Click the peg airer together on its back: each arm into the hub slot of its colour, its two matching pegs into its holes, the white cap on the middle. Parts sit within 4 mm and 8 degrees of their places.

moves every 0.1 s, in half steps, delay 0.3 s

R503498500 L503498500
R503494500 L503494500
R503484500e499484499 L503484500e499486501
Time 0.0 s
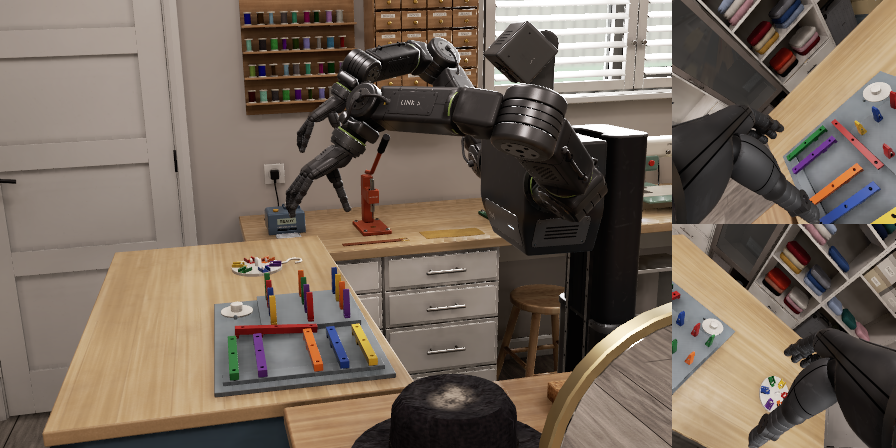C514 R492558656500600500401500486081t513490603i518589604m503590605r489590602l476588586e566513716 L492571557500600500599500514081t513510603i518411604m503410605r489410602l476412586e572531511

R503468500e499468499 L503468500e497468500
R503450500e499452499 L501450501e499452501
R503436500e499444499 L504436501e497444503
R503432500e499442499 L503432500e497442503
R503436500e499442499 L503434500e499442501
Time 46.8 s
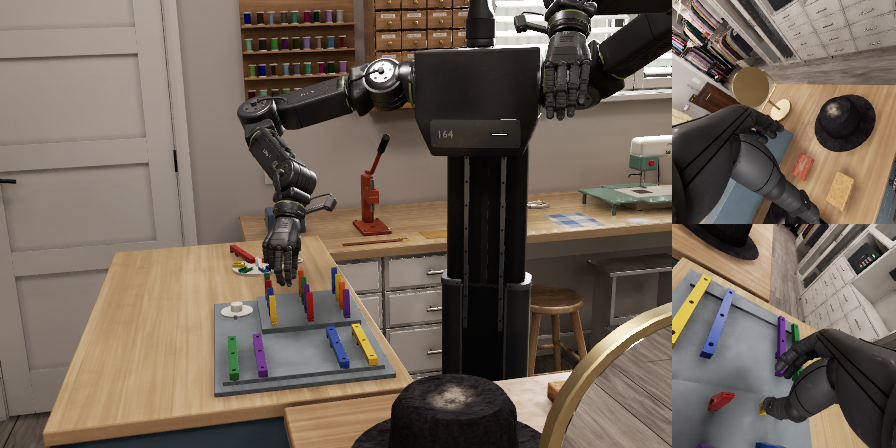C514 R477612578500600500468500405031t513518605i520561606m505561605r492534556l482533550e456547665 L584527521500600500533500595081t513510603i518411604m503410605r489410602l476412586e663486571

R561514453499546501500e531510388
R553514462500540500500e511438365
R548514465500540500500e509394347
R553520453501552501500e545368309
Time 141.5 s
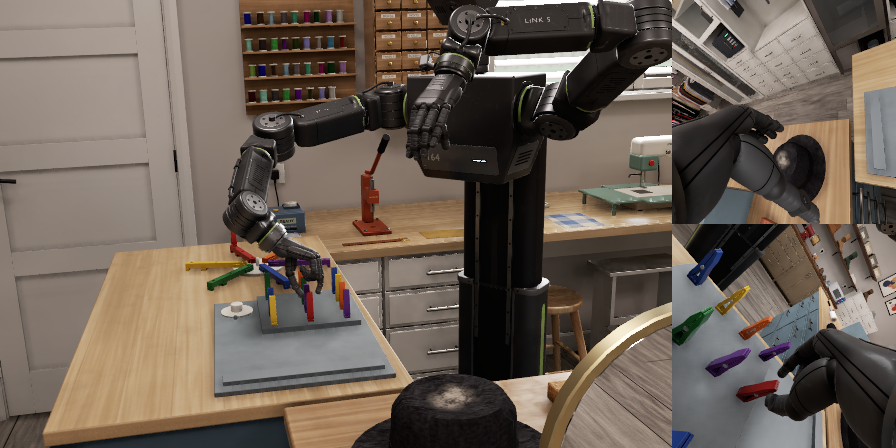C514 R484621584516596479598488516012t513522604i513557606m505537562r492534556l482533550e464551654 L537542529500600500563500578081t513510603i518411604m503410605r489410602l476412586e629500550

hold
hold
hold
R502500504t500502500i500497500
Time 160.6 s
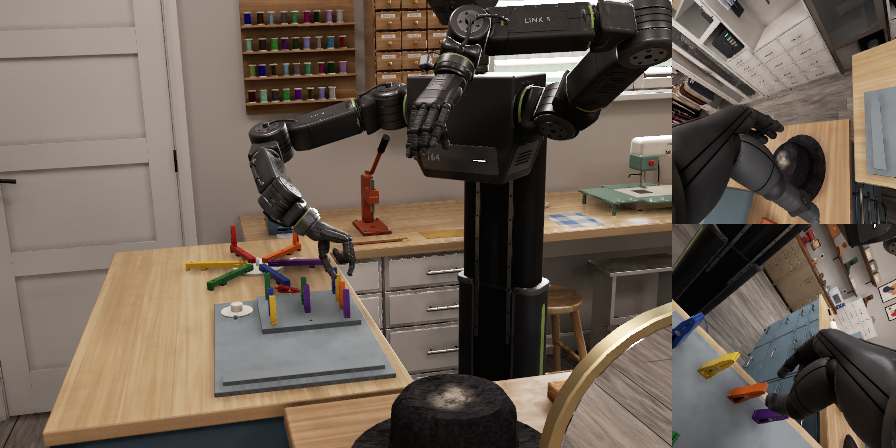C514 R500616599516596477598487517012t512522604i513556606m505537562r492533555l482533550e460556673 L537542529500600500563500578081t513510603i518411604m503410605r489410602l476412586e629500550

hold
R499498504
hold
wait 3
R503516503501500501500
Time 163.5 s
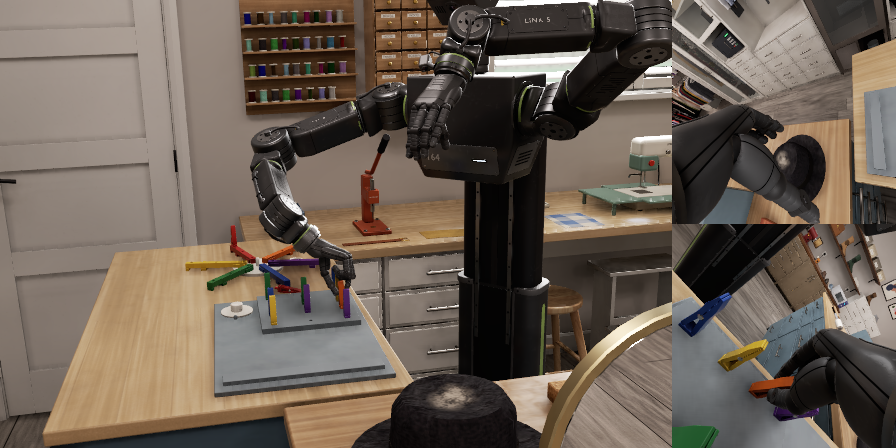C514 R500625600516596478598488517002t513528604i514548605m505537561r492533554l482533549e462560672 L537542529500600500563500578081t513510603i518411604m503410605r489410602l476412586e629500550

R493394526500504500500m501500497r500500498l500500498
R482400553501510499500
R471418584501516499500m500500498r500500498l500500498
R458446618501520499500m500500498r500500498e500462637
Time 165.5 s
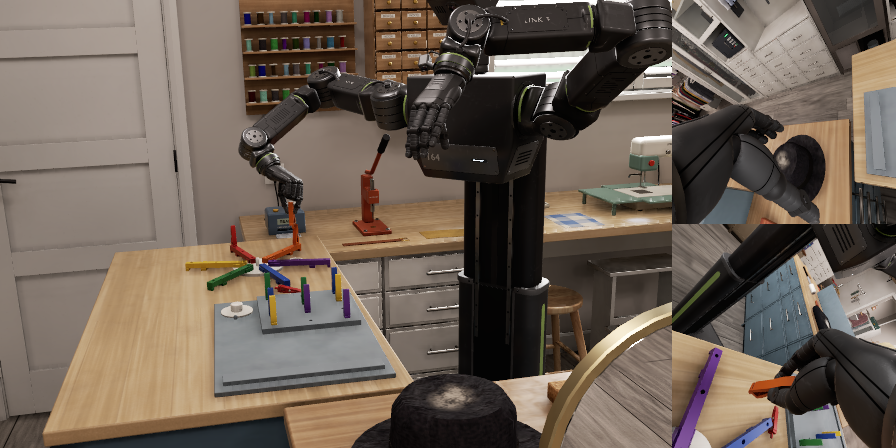C514 R467602691501596472591487460002t513528604i514548605m505537553r491535547l482535543e496526748 L537542530500600500563500578081t513510603i518411604m503410605r489410602l476412586e628500550

R481574563504510501500
R492554533e483526492
R497534516
hold
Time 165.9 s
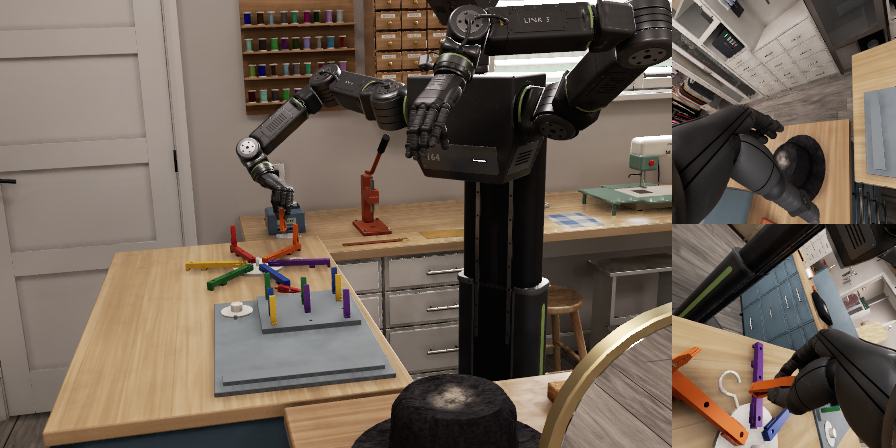C514 R460611709498596472586487450002t513528604i514548605m505537553r491535547l482535543e495528748 L537542530500600500563500578081t513510603i518411604m503410605r489410602l476412586e628500550

R503506503
hold
hold
hold
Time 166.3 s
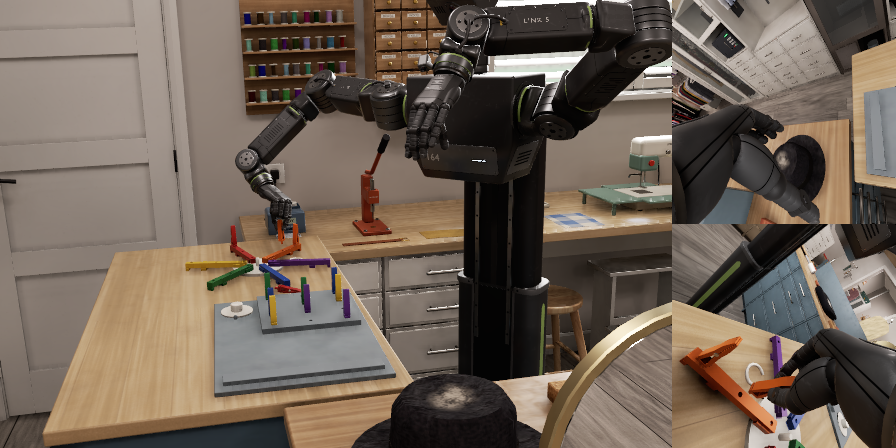C514 R459619713498596473585488448002t513528604i514548605m505537553r491535547l482535543e493531747 L537542530500600500563500578081t513510603i518411604m503410605r489410602l476412586e628500550

hold
hold
R504498498
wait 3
R504498498499506504500
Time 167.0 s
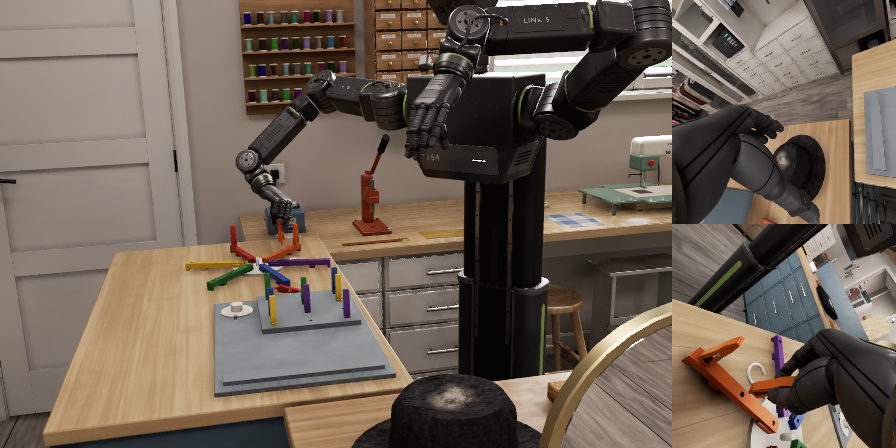C514 R459619713498596474585488448002t513528604i514548605m505537553r491535547l482535543e493531747 L537542530500600500563500578081t513510603i518411604m503410605r489410602l476412586e628500550

R506502500499510507500
R506522500
R504538501502506504500
R503536500
R503518500
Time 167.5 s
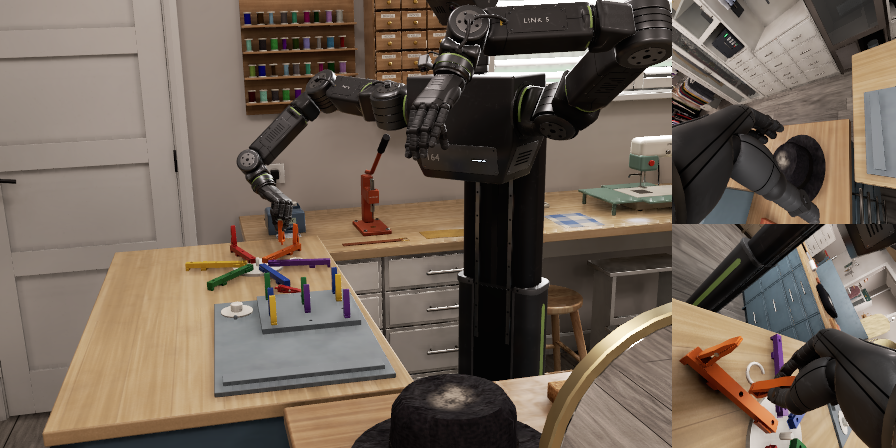C514 R459619713495596474583490446002t513528604i514548605m505537553r491535547l482535543e494531748 L537542530500600500563500578081t513510603i518411604m503410605r489410602l476412586e628500550

hold
R504500501
hold
Rt503512496m500501499r500501500
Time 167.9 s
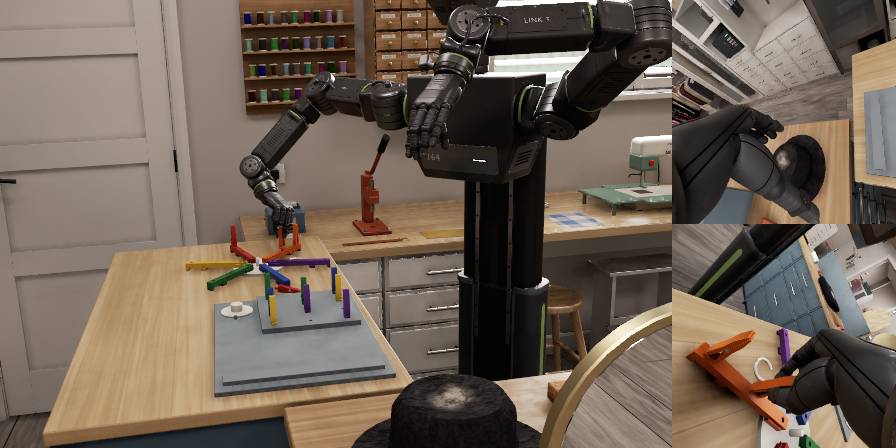C514 R459624713493596474583491444001t512529604i514548605m505537553r491535547l482535543e493533747 L537542530500600500563500578081t513510603i518411604m503410605r489410602l476412586e628500550

hold
hold
R500502500498504496500
R500504500497506495500
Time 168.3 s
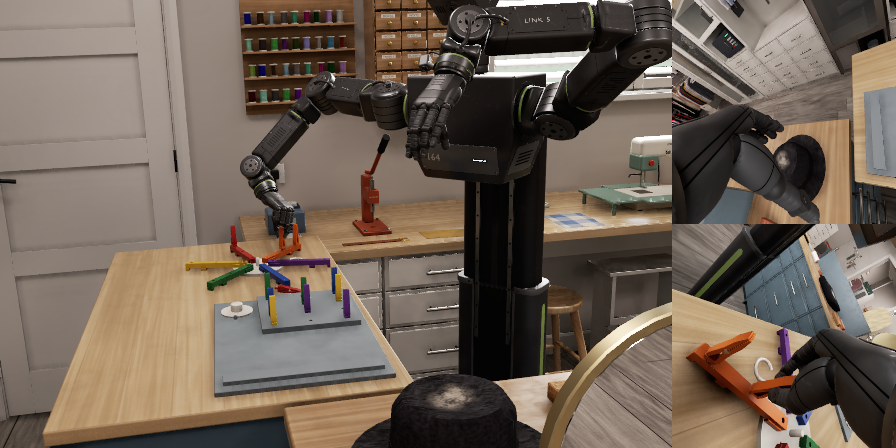C514 R459624713493596474583491444002t512529604i514548605m505538553r491535547l482535543e493532747 L537542530500600500563500578081t513510603i518411604m503410605r489410602l476412586e628500550

R500508500497506495500
R501514501498506496500
R501520501
R501524501500504500500
R500526500500504500500
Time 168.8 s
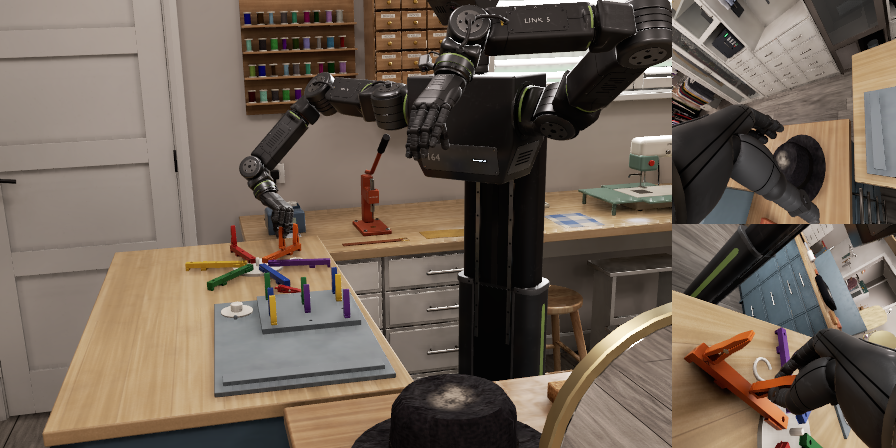C514 R459624713495596473581489443002t513529604i514549605m505538552r491536547l482535543e492533747 L537542530500600500563500578081t513510603i518411604m503410605r489410602l476412586e628500550

R499524499
Rt501510497i502486495
hold
hold
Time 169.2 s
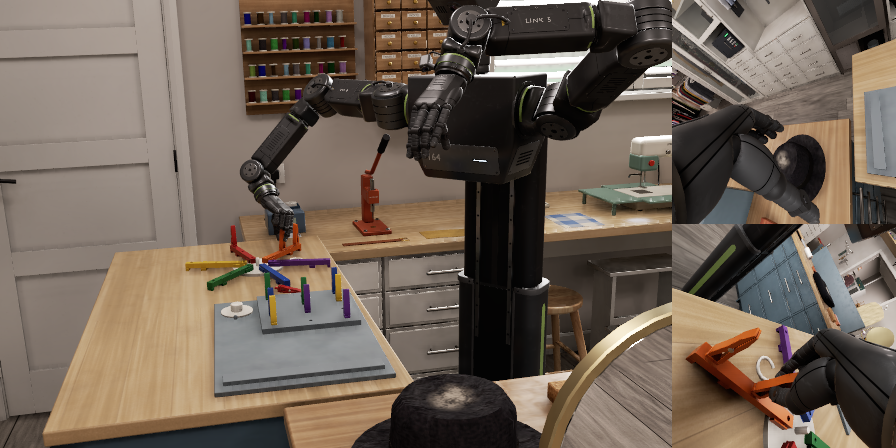C514 R459626713495596473580488441001t512530604i513549606m506539552r491536547l482535543e491534746 L538542529500600500563500578081t513510603i518411604m503410605r489410602l476412586e628500550

R497518500
hold
hold
R500510500t501505499i501493498
R501502501t501500500i500499500m500500501
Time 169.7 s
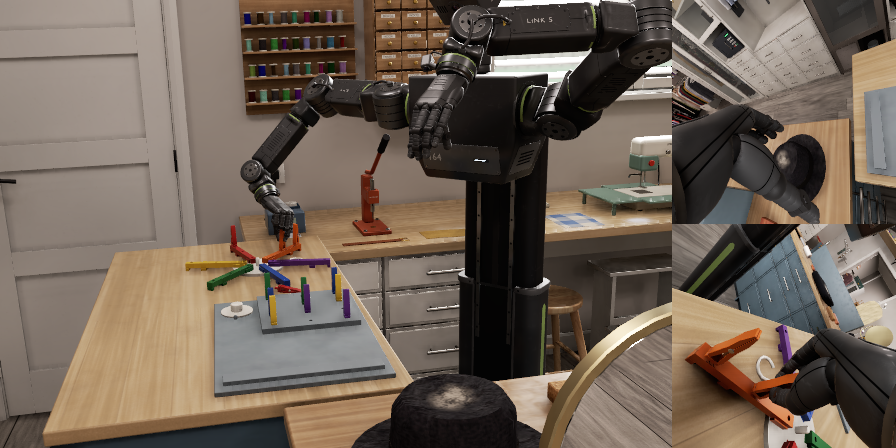C514 R459626713494596473579488440002t512530604i513549605m506539551r491536547l482535543e491534746 L538542529500600500563500578081t513510603i518411604m503410605r489410602l476412586e628500550

R503500500t500499500i500501500
R503498500t500498500i500502500
R503490500t500498500
R503480500t500497500i499503500
R503454500t500495500i499506499m500500503r500500503l500499503
R504432498t501496500m500499504r500499503
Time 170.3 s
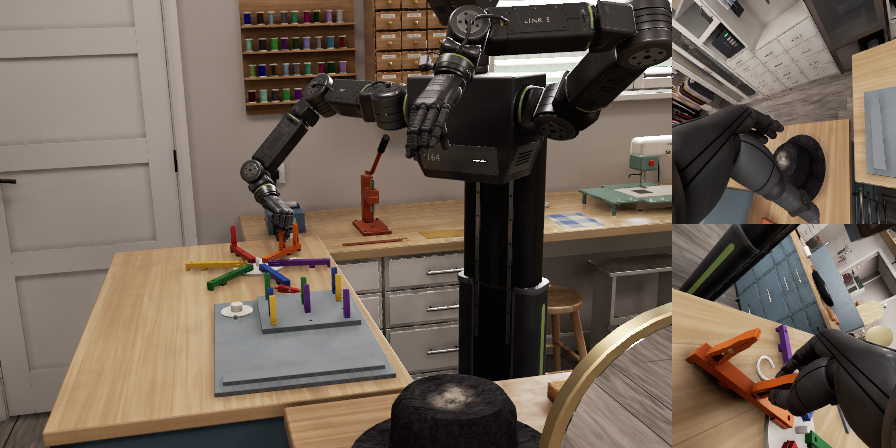C514 R459626713495596473579488440005t512527604i513551606m506539551r491536547l482535543e492534746 L537542530500600500563500578081t513510603i518411604m503410605r489410602l476412586e628500550

R507424493i500503500m500499505r500498506l501498505
R509432481500496500500m500498506r500500503l500500503
R513454453500490500500m500500504r500500503
R517474421500484500500r500500502l500500501
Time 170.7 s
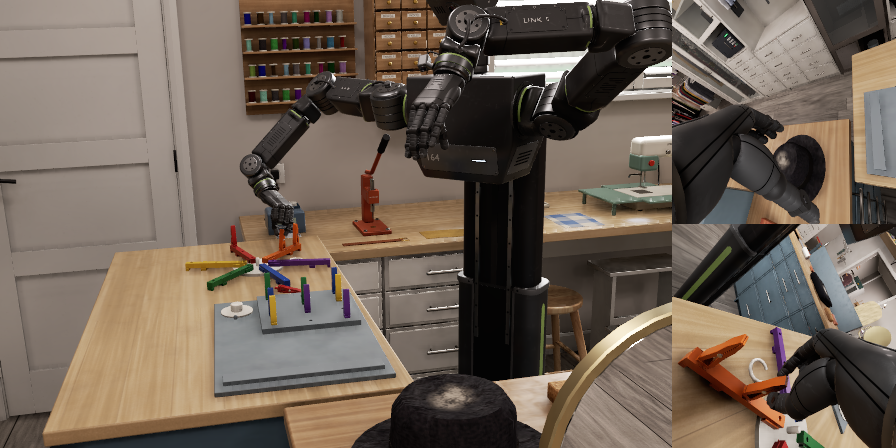C514 R459621712495596473579488440011t512523604i512556605m506538554r491535549l482534545e495532748 L537542530500600500563500578081t513510603i518411604m503410605r489410602l476412586e628500550

R523490384500476500500t500499501m500500502l500500501
R529496360500472500500r500500502
R534498342500468500500r500500501l500500501
R536498337499468499500m499500502
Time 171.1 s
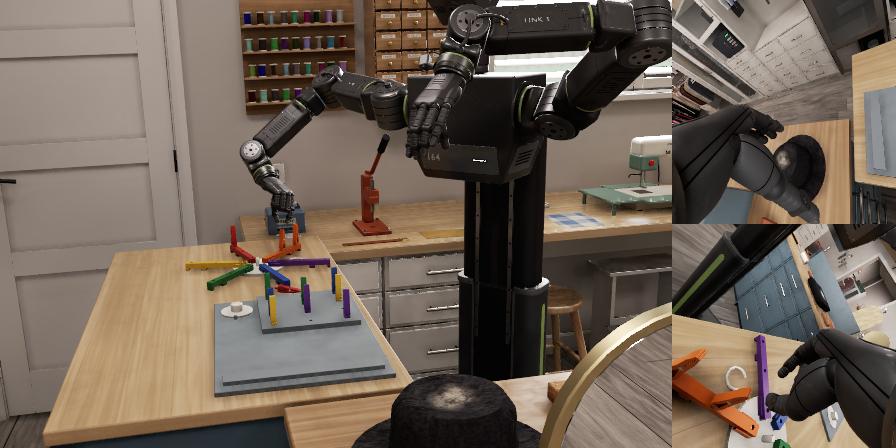C514 R461612707496596474582488443012t512523604i513557606m506537559r492535553l482534548e497528749 L537542530500600500563500578081t513510603i518411604m503410605r489410602l476412586e628500550

R536498334497466500500r500499501
R538498332497466500500
R538498332497466500500
R538498332499466499500l501499501
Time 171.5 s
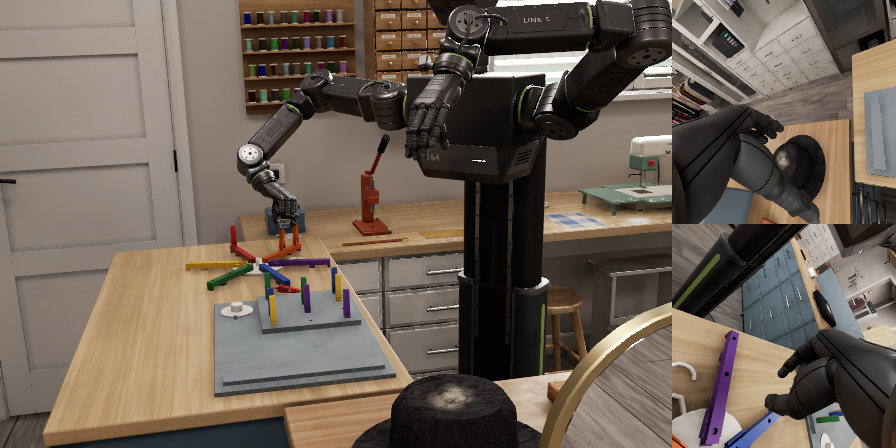C514 R465612683500597474590488457013t512522605i513557606m506537561r492534555l481534549e488531743 L537542530500600500563500578081t513510603i518411604m503410605r489410602l476412586e628500550

R538498332499466499500
R536498331500466500500
R536498331499466501500
R536498331499466501500e446544333
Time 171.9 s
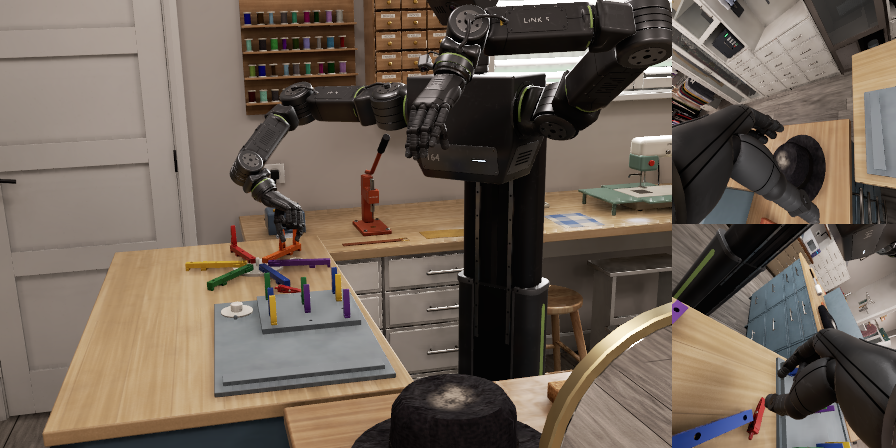C514 R471612653506596474597488477013t512522605i513557606m505537562r492533556l482533550e470541725 L537542530500600500563500578081t513510603i518411604m503410605r489410602l476412586e629500550

R538498332499466501500e459536324
R536498337499466501500
R533498350499470501500
R528500370497474500500e503514344
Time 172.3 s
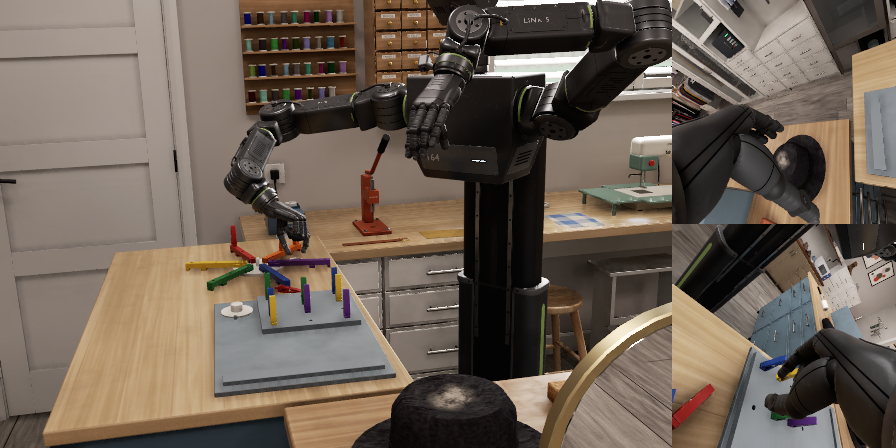C514 R476612626511596476599487496013t512522605i513557606m505537562r492533556l482533550e460549700 L537542530500600500563500578081t513510603i518411604m503410605r489410602l476412586e629500550

R523508402497480500500e509502379
R515516435
R508520467499494501500
R504520487
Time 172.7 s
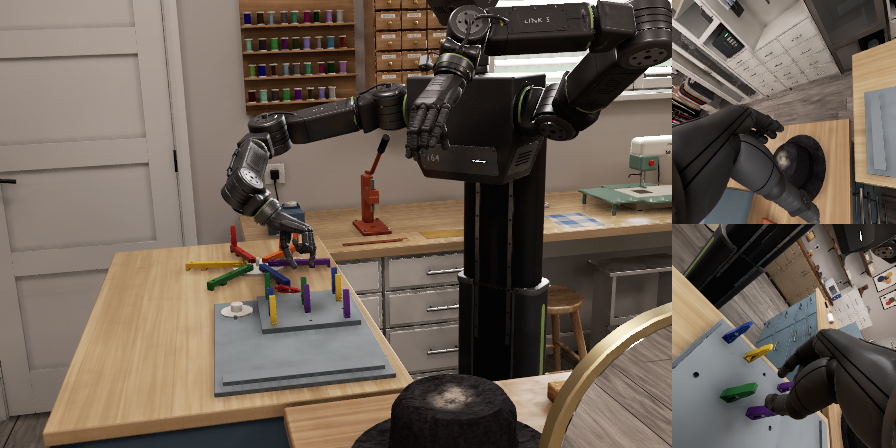C514 R480612605515596478599487511013t512522605i513557606m505537562r492533556l482533550e459552680 L537542529500600500563500578081t513510603i518411604m503410605r489410602l476412586e629500550

R501514499
hold
hold
R501500501
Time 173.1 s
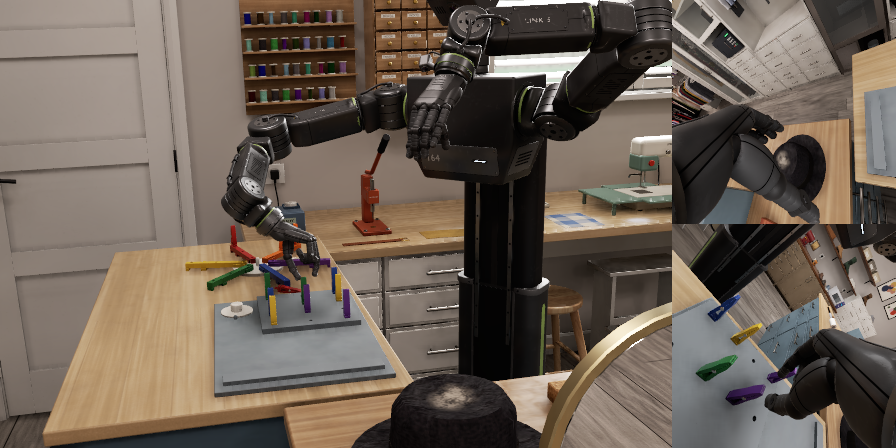C514 R482615596516596478598487517013t512522605i513557606m505537562r492533556l482533550e460553669 L538542529500600500563500578081t513510603i518411604m503410605r489410602l476412586e629500550

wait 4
R502500504
hold
hold
R500498503
hold
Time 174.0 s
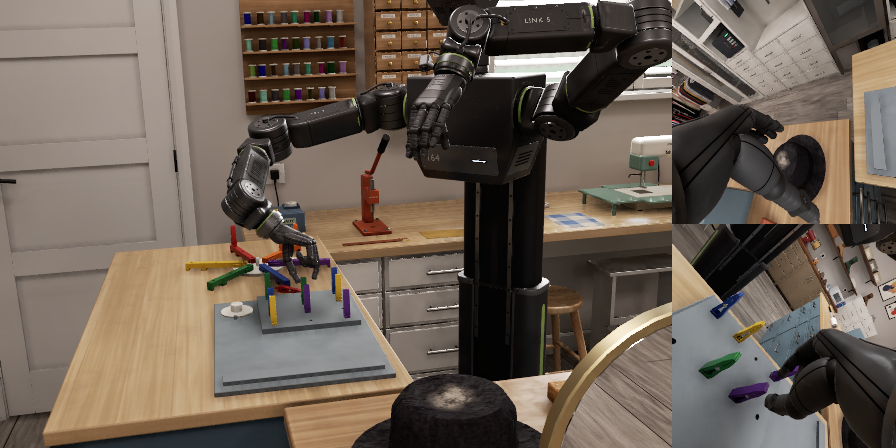C514 R482616596516596478598488517013t512522605i513557606m505537562r492533556l482533550e460553669 L537542529500600500563500578081t513510603i518411604m503410605r489410602l476412586e629500550

hold
R501514501
R501530501
R501540501
R501540501
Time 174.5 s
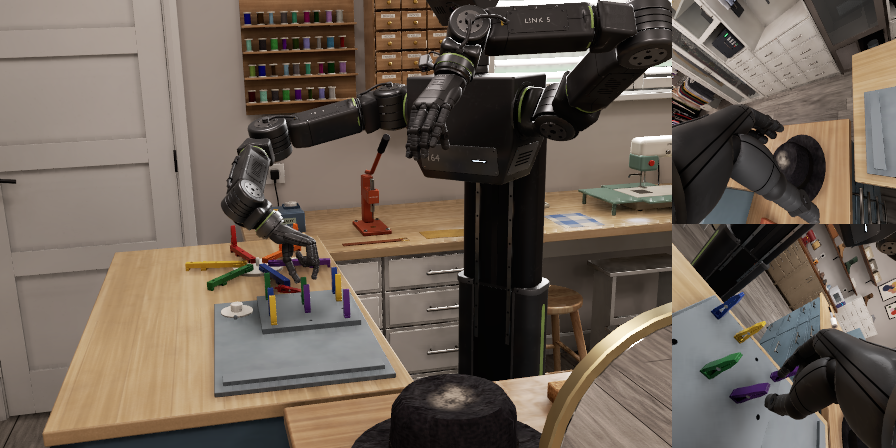C514 R481616597516596478598488517013t512522605i513557606m505537562r492533556l482533550e460553669 L537542529500600500563500578081t513510603i518411604m503410605r489410602l476412586e629500550

R500534503
R500526503
R500516503
hold
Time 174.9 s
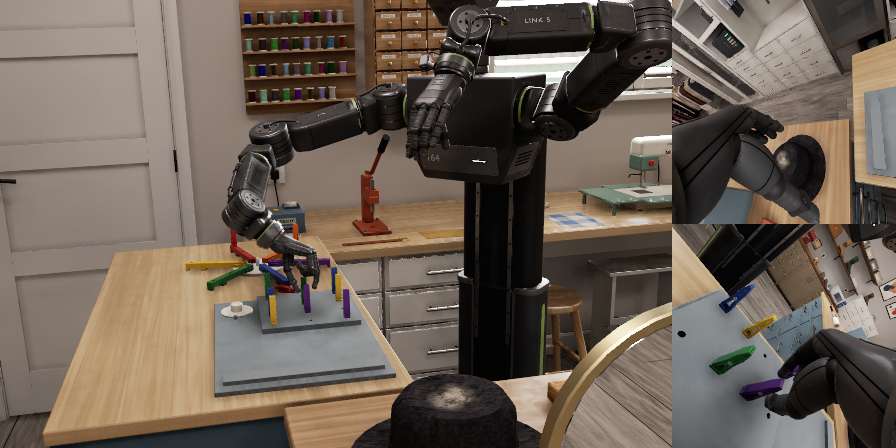C514 R481622596516596478598487517013t512522605i513557606m505537562r492533556l482533550e461556668 L537542529500600500563500578081t513510603i518411604m503410605r489410602l476412586e629500550

hold
hold
hold
R503500500t500506500i500494500
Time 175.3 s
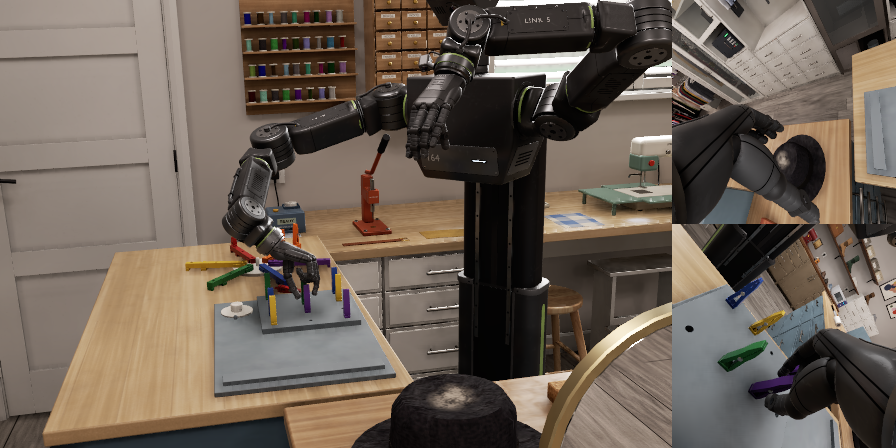C514 R481625597516596478598488517013t512522605i513557606m505537562r492533556l482533550e462558667 L537542529500600500563500578081t513510603i518411604m503410605r489410602l476412586e629500550

hold
R503502500t500506500i500494500
Rt501506500i501493500
Rt500506500i501494500
Rt500503499i500497499
R501498501t501507497i501493497m500500499r500501499l500500499
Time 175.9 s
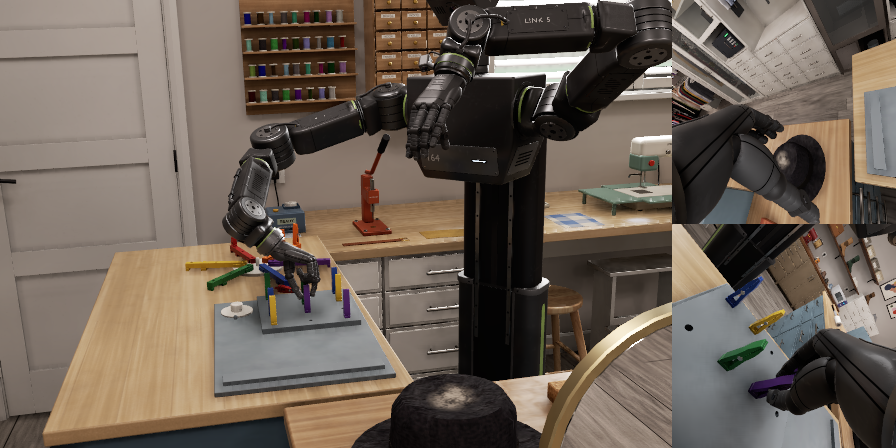C514 R481625596516596478598488517004t512527605i513551606m505537563r492533556l482533550e462558667 L537542529500600500563500578081t513510603i518411604m503410605r489410602l476412586e629500550

R501496501t502511495i502488495m501500497r500500497l500500498
R501488501t502513495i502487495
R503476503m500500497l501500498
R502450504m500500497r500500498l501501498e492472506
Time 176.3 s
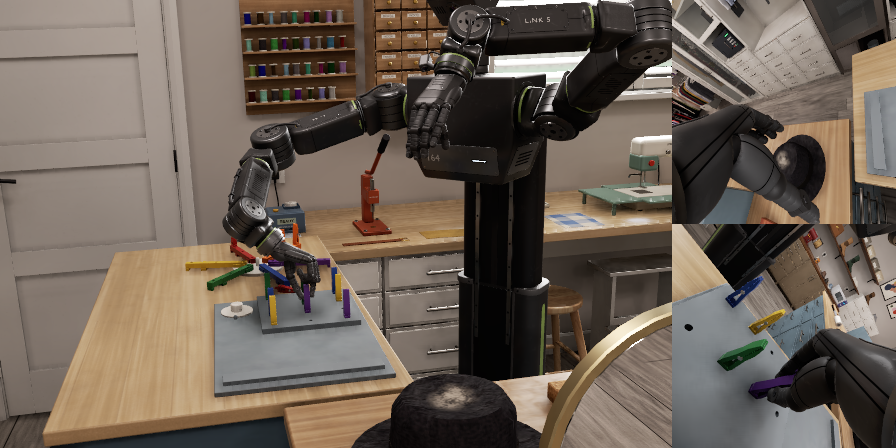C514 R481625596516596478598488517002t512528605i513549606m505537562r492534556l482533550e462558667 L537542529500600500563500578081t513510603i518411604m503410605r489410602l476412586e629500550

R502422504r500500498e489462512
R499400510500504500500e486450525
R500388521500512500500m500500497r500500498l500500498e483446543
R497390551501526499500
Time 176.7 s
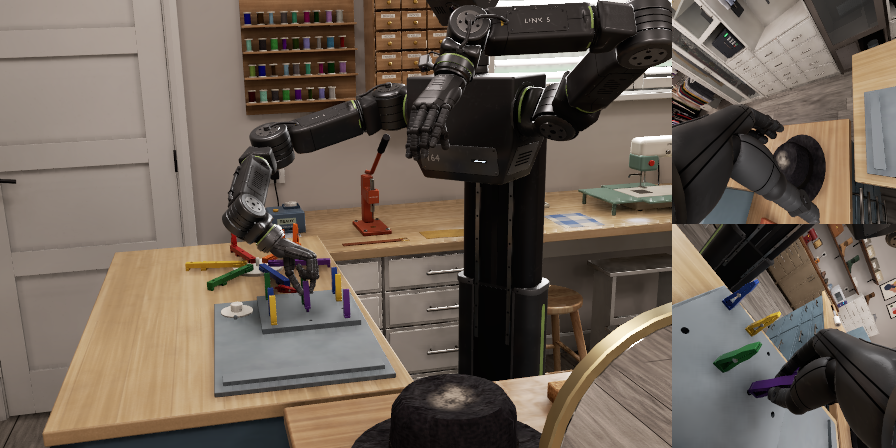C514 R481621596516596478598488517001t513529604i513548605m505537558r492533552l483533547e461554668 L537542529500600500563500578081t513510603i518411604m503410605r489410602l476412586e629500550

R495398584501544499500
R491424624501564499500m500500498r500500498l500500498
R488452651499578499500
R487476671499588499500
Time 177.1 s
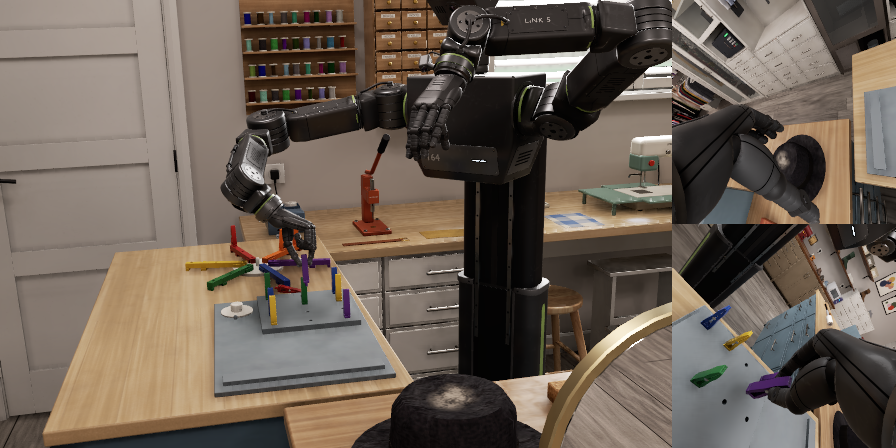C514 R481604600514596477599488509001t513529604i513549605m505537555r492533550l482534545e458546680 L537542529500600500563500578081t513510603i518411604m503410605r489410602l476412586e629500550

R488490678500594497500
R487496679501596499500m500501499r500501499l500501500
R488500678501596499500
R488508678501596499500e681454676
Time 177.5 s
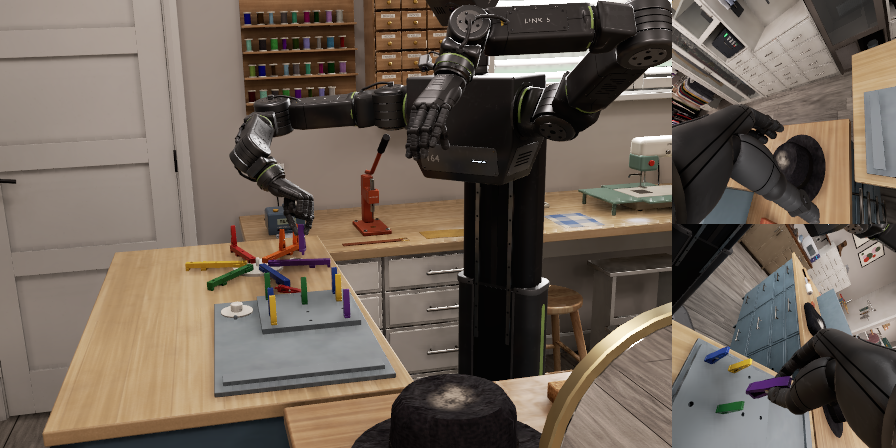C514 R478596623503596473594488468001t513529604i513549605m506537554r492533549l482534543e466541717 L537542530500600500563500578081t513510603i518411604m503410605r489410602l476412586e629500550

R488520675501596499500e695458645
R488540675500596500500e697460613
R487560671500594500500r500501499l500501499e686472581
R489576656501584501500
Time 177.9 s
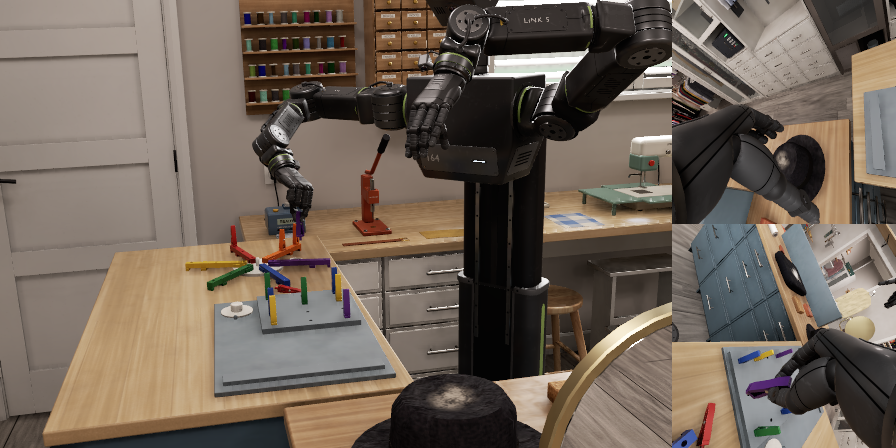C514 R476596648491596474569488429002t513529604i513549605m506538553r492534548l482535543e485536741 L537542530500600500563500578081t513510603i518411604m503410605r489410602l476412586e629500550

R490586634503572500500
R493584598503552500500
R495576565503534500500
R499554534503518500500
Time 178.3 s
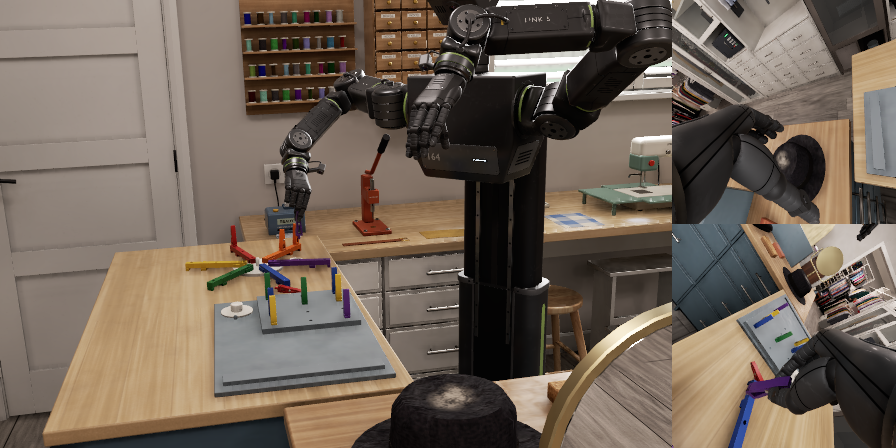C514 R473606678479596482520487403002t513529604i513549605m506538553r492535547l482535543e520532758 L538542530500600500563500578081t513510603i518411604m503410605r489410602l476412586e628500550

R501534517
hold
R503506503500500500500
hold
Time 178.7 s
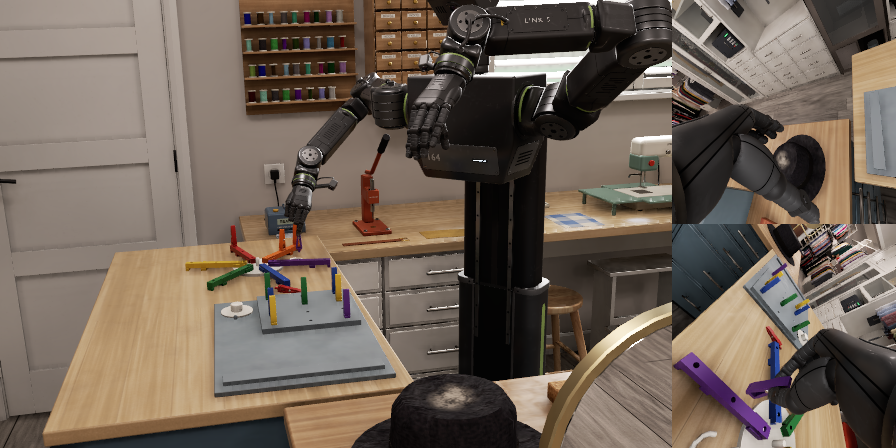C514 R472617689476596488500487401002t513529604i513549605m506538553r492535547l482536542e524535759 L537542530500600500563500578081t513510603i518411604m503410605r489410602l476412586e628500550

hold
hold
R503498500499504504500
R503496500499508510500
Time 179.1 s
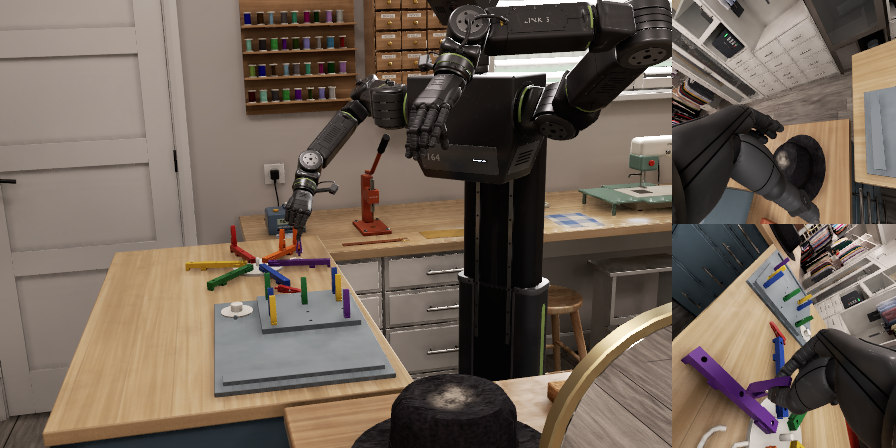C514 R472619689476596488500488401002t513529604i513549605m506538553r492535547l482536542e524536759 L537542530500600500563500578081t513510603i518411604m503410605r489410602l476412586e628500550

R504496498498508511500
R504500498498506509500
R503520500
R503538500
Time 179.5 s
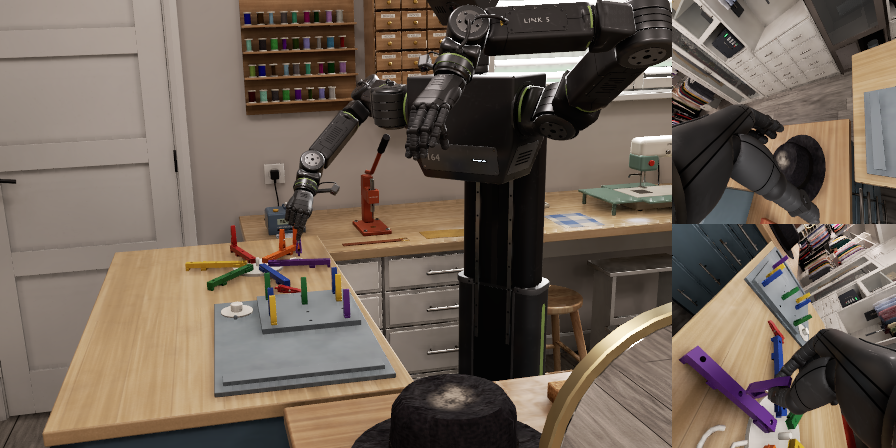C514 R472619689472595488497487401002t513529604i513549605m506538553r492535547l482536542e526536759 L537542530500600500563500578081t513510603i518411604m503410605r489410602l476412586e628500550

R501534501
R501518501
hold
hold
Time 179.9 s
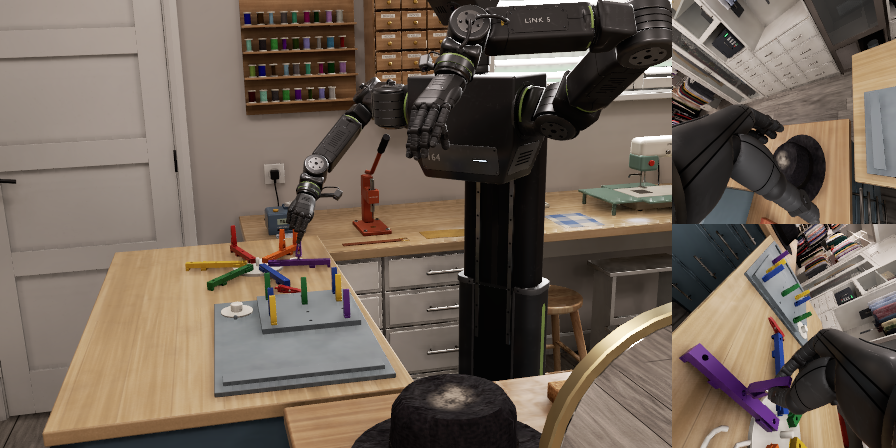C514 R473622689470595488496486401001t512530604i513549606m506538553r492535547l482536542e526539759 L537542530500600500563500578081t513510603i518411604m503410605r489410602l476412586e628500550

R501492501
R501482501
R501476501
R501476501
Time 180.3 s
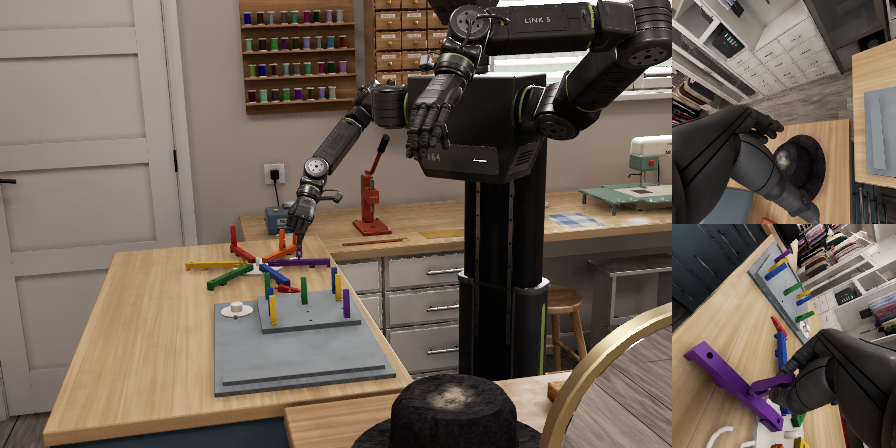C514 R473623689470595488496486401002t512530604i513549606m506538553r492535547l482536542e526540759 L538542530500600500563500578081t513510603i518411604m503410605r489410602l476412586e628500550

hold
R503490500
hold
hold
